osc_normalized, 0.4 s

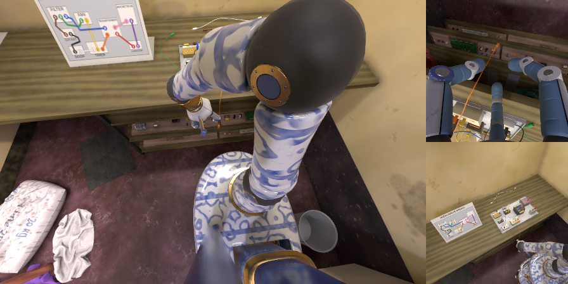R 359 123 883, 19 -27 -94, 44 88 -16, 39, tips 0 -27 147, 24 13 147, -24 14 146. Base. Head -7 66. Camera -1 143 1456, 41 -5 -91, -12 -99 0

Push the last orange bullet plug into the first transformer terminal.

[0.165, -0.120, -0.637, -0.290, -0.187, -0.006, 0.46, 0.000, 0.000, 0.000, 0.000, 0.000, 0.000, 0.000, 0.000, 0.000, 0.000, 0.000, 0.000, 0.000, 0.000]
